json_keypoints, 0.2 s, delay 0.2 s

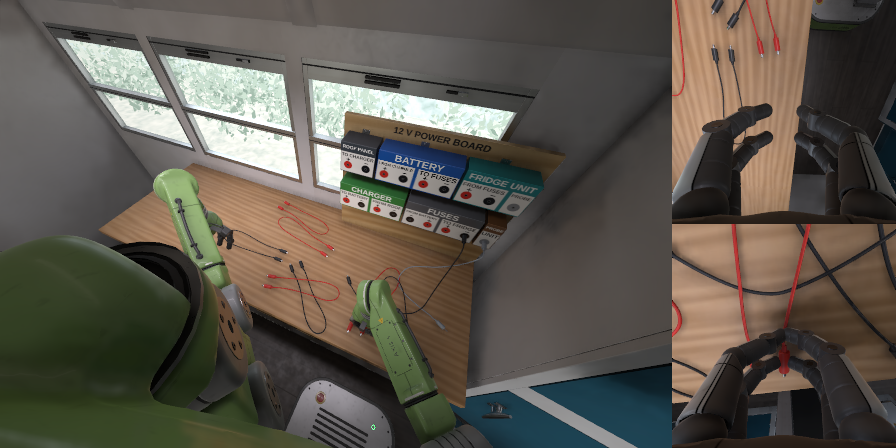R 362 37 31, 6 0 -100, -13 -99 0, 0, tips 18 -3 146, 18 5 148, -18 11 145, -18 -11 145. L 326 527 222, 0 0 -100, -100 -2 0, 26, tips 18 21 147, 18 -21 147, -18 -21 147, -18 21 147. Base. Camera 104 33 820, 59 26 -76, 40 -92 0
{"right": {"points": [354.7, 37.4, 150.6, 363.2, 46.9, 30.9, 360.6, 27.1, 30.8], "thumb": [18.1, -3.2, 146.3], "index": [18.4, 5.5, 147.5], "middle": [-18.4, 10.6, 144.9], "ring": [-18.4, -10.9, 145.4]}, "left": {"points": [326.0, 526.7, 341.7, 302.9, 526.2, 221.7, 349.0, 527.2, 221.7], "thumb": [18.4, 21.2, 146.6], "index": [18.4, -20.9, 146.7], "middle": [-18.4, -20.9, 146.7], "ring": [-18.4, 20.9, 146.7]}, "base": [0.0, 0.0, 0.000]}

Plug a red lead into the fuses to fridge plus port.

{"right": {"points": [373.2, 21.6, 226.9, 385.8, 29.7, 107.4, 374.4, 13.2, 106.7], "thumb": [18.2, 36.5, 112.2], "index": [18.4, -47.4, 92.0], "middle": [-18.4, -40.4, 99.4], "ring": [-18.4, 40.8, 98.6]}, "left": {"points": [325.1, 526.0, 342.3, 302.4, 525.7, 222.3, 348.1, 526.7, 222.3], "thumb": [18.4, 20.5, 147.0], "index": [18.4, -20.6, 146.8], "middle": [-18.4, -20.6, 146.8], "ring": [-18.4, 20.6, 146.8]}}
